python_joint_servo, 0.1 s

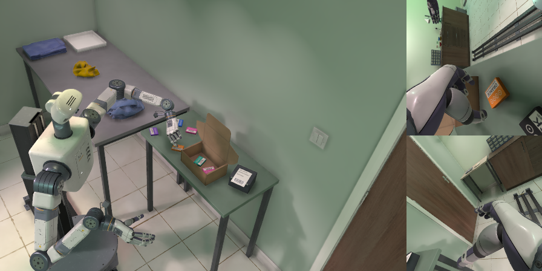R joints -3 29 12 144 17 -65 100, 502 -280 961, 77 58 -28, 60 -80 -2, 96, tips 15 -12 123, 21 106 124, 4 106 125, -13 107 122, -28 104 102. L joints 59 86 -64 97 129 -55 -112, 517 408 862, 57 -5 -82, 9 100 0, 41, tips 15 -9 124, 15 -85 125, 6 -44 74, -9 -40 66, -21 -39 59. Torso joints 573. Base. Camera 746 -1158 2242, -4 77 -64, 99 13 9
right.servo_j([-0.046, 0.510, 0.204, 2.511, 0.302, -1.142, 1.748])
right.gripper.move(0.096)
right.move_thumb(0.015, -0.012, 0.123)
right.move_index(0.021, 0.106, 0.124)
right.move_middle(0.004, 0.106, 0.125)
right.move_ring(-0.013, 0.107, 0.122)
right.move_little(-0.028, 0.104, 0.102)
left.servo_j([1.023, 1.497, -1.113, 1.698, 2.256, -0.965, -1.948])
left.gripper.move(0.041)
left.move_thumb(0.015, -0.009, 0.124)
left.move_index(0.015, -0.085, 0.125)
left.move_middle(0.006, -0.044, 0.074)
left.move_ring(-0.009, -0.040, 0.066)
left.move_little(-0.021, -0.039, 0.059)
torso.move(0.573)
base.move(0.000, 0.000, 0.000)

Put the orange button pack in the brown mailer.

right.servo_j([-0.047, 0.510, 0.205, 2.511, 0.303, -1.142, 1.748])
left.servo_j([0.972, 1.489, -1.137, 1.691, 2.271, -0.903, -2.000])
left.move_thumb(0.015, -0.008, 0.124)
left.move_index(0.016, -0.085, 0.125)
